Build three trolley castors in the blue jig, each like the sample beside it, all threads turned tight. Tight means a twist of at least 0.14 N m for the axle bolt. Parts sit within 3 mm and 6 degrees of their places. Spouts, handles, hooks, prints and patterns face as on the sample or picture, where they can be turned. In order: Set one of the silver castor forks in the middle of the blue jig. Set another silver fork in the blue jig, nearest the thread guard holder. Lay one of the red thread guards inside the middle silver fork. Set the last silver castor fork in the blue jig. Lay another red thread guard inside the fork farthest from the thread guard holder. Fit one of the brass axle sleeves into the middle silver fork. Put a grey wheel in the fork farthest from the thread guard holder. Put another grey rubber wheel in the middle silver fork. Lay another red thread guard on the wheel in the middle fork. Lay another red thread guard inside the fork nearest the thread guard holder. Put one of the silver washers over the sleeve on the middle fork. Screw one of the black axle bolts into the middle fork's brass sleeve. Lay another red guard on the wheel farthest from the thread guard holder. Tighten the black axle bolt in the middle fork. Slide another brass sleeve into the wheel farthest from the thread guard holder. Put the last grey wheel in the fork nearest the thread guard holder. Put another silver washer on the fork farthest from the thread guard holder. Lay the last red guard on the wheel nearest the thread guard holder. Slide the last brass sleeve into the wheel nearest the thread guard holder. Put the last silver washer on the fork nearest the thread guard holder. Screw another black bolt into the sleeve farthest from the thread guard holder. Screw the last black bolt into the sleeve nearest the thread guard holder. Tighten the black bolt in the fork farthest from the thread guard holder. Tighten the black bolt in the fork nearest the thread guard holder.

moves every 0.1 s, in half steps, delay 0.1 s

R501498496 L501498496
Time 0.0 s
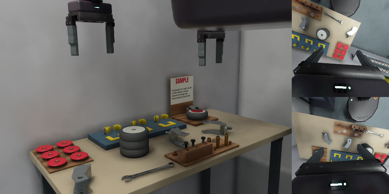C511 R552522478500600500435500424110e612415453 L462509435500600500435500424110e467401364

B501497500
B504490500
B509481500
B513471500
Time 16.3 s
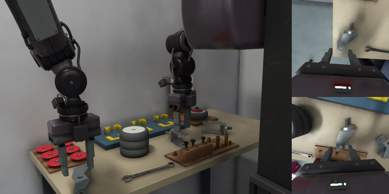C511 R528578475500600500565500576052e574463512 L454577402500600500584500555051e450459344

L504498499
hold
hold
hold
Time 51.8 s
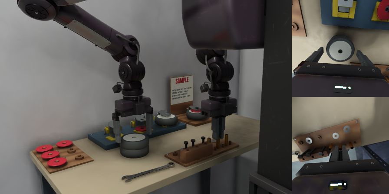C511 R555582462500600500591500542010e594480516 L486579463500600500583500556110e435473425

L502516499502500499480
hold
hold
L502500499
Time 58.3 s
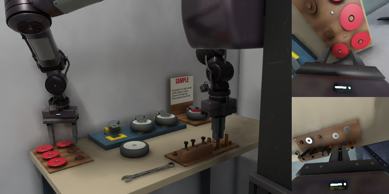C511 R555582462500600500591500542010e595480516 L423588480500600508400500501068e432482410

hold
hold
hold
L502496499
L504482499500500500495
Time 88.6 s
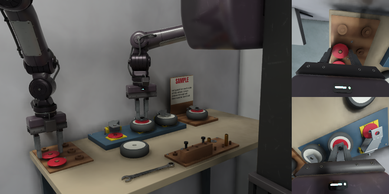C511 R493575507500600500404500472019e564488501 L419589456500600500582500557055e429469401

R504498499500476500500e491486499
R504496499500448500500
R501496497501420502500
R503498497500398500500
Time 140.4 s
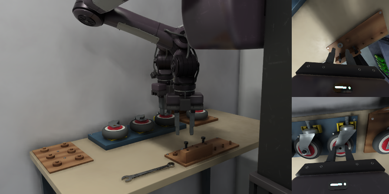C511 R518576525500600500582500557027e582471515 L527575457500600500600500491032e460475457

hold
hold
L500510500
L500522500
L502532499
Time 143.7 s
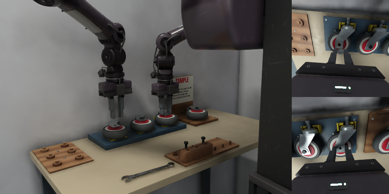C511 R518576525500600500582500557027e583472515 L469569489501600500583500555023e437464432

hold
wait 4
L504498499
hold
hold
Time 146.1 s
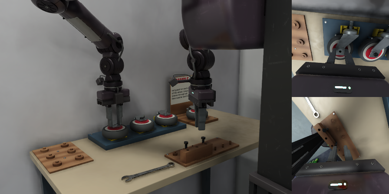C511 R540572459500600500489500599022e576469513 L468576490500600500583500556028e439468435

R506508486500494500500
R503502495
hold
R502500499
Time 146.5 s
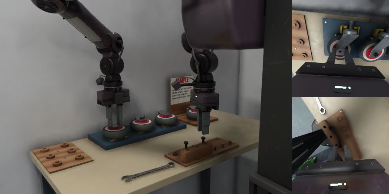C511 R541574455500600500481500598022e573471512 L468576490500600500583500556027e439468435

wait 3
R504500499
hold
hold
R502500499
hold
R502506499
R503516501500498500500
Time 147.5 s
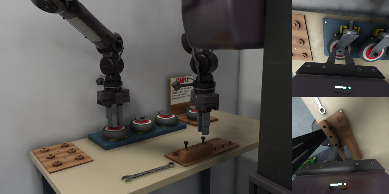C511 R541574455500600500481500598022e573471512 L468576490500600500583500556027e439468435

R504522501
R504520499500498500500
R502512499500498500478
R501504497
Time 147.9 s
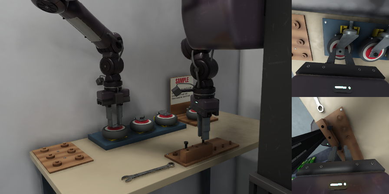C511 R541579455500600500480500598022e573473511 L468576490500600500583500556027e439468435

hold
R502500499
hold
hold
R502492499
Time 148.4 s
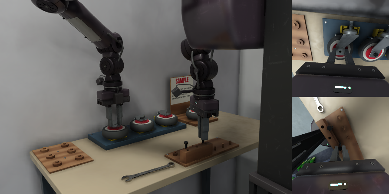C511 R541579455500600500480500598011e573474511 L468576490500600500583500556028e439468435

R502478499
R502458499
R503438501
R498434513500494500500
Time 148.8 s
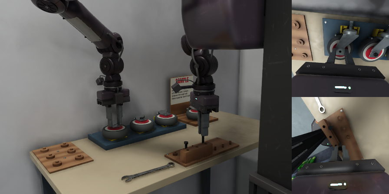C511 R541575455500600500480500598011e574471512 L468576490500600500583500556027e439468435

R489444539500484500500
R479458567500476500500
R471470593500472500500e549450516
R466482607500466500500e546456513
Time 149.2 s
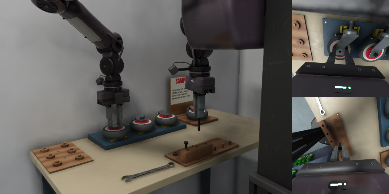C511 R538562464500600500469500595011e580460515 L468576490500600500583500557028e439468435

R465488609500462500500e533468506
R465494609500462500500e520476502
R464498612501462502500
R464500612501462502500
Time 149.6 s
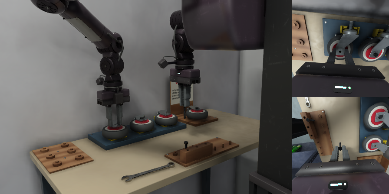C511 R530559488501600499445501583011e587452516 L468576490500600500582500557028e439468435

R466500611502462499500
R467502603502466499500
R470506591501472502500
R477508572501478502500
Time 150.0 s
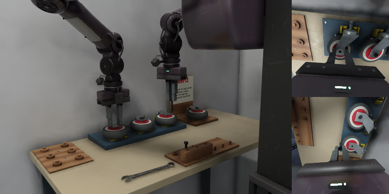C511 R523559510501600499426501567011e585450515 L468576490500600500582500557027e439468435

R487510546503488501500
R495510523503494501500
R500504506
R504498499500500500500
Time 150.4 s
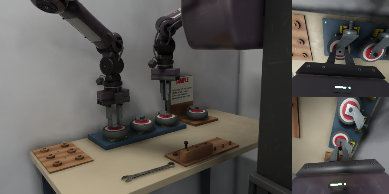C511 R518562524500600500417500556011e581452514 L468576490500600500582500557027e439468434

R504498499
hold
hold
R502504499
R501508502 L504498499
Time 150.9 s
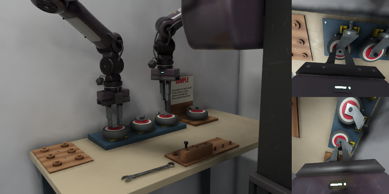C511 R518562525500600500417500556011e581452514 L468576490500600500582500557027e439468434

R501510502
R504510499
R505506496
R505502494 L502496499
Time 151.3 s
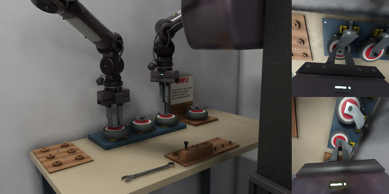C511 R517564525500600500417500556011e580453514 L468576490500600500582500557028e439468435

R503504495 L505486496
R503508497 L510474493
L530472476
R502500499 L553478460
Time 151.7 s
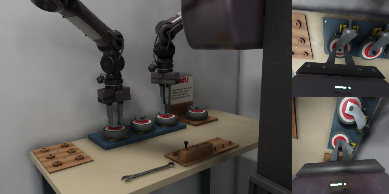C511 R518565525500600500417500556011e580454514 L469574490500600500583500557028e438466434

L574488443500498500500e501496502
L588494433500490500500
L593498429500464500500
L595500428500436500495
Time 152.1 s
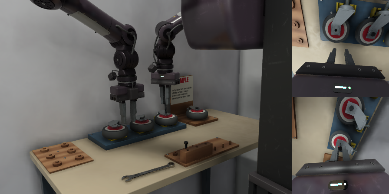C511 R518566525500600500417500556011e580454514 L484571478500600500581500559028e438466433

L593500429500422500500
L589498430500416500500e524536530
L589498430498412501500e534536542
L590500432498412501500e542542548
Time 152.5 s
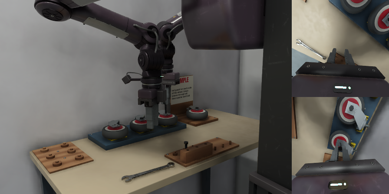C511 R518566525500600500417500556011e580454514 L504571462500600500537500593028e441474437

L585504438500422500500e550524558
L574506443500436500500e561500567
L552510459500454500500e551498549
L532514475500474500500e531510524
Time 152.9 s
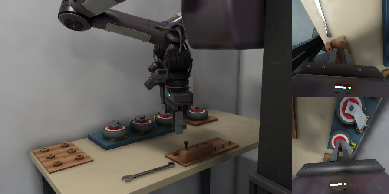C511 R518566525500600500417500556011e580454514 L520571450500600500485500599023e453479451

L515510487500488500500
hold
hold
hold
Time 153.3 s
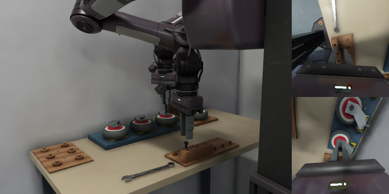C511 R518566525500600500417500556011e580454514 L526573445500600500468500595023e458481454

hold
hold
R501498497
L499500498
R501496496
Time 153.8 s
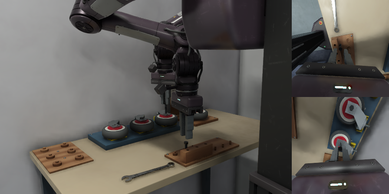C511 R518566525500600500417500556011e580454514 L526573445500600500468500595023e458481454

hold
hold
R502500499
R502504499 L502504499
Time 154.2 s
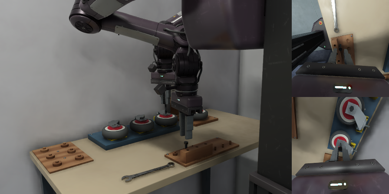C511 R518566524500600500417500556011e580454514 L526574445500600500468500595023e458481454

R503516497 L502514499
R503526495 L502522499
R501534496 L502520499
R501536497 L501514497500500500478
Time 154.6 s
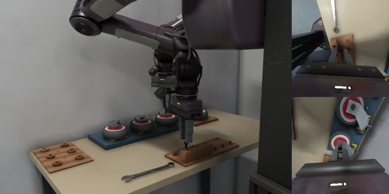C511 R518570524500600500417500556011e579456514 L526577446500600500468500595023e458482453

R504526499 L501506497
R504514499500512500500 L502502499
R501504497500544500500
R503502497500574500500
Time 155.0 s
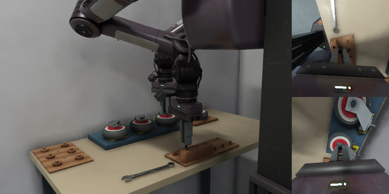C511 R518575524500600500422499563011e578461514 L526579446500600500468500595012e458484453

R502502499497598499500
R502500499497612499500
R504502499500616500500
R504502499500616500500
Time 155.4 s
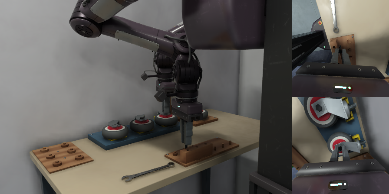C511 R518575524500600500486500599011e581467515 L526579446500600500468500595012e458484453

R504500499498616501500
R502500499498616501500 L501494497
R502500499498616501500e508526498 L501480497
R502500499500616500500 L500462500500498500500e496468508
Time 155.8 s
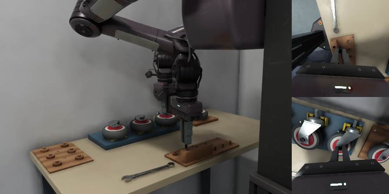C511 R518575524500600500560500580011e584474515 L526578446500600500468500595012e458483453

R502500499500616500500 L500442500500496500500e500438519
R502500499501616502500 L494434506500488500500e502414518
R504500499501616502500 L474442519498470501500e477416495
R504500499501616502500 L451454536498452501500
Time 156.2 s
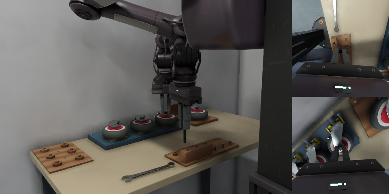C511 R518575524500600500600500504011e586480515 L525567447500600500463500593012e458471456

R502500499500616500500e499512496 L427468554500434500500
R502500499499614498500e491498499 L412480565500420500500
R502500499502614499500e494498500 L406488569500414500500
R502500499502616499500e496498499 L407494571500412500500
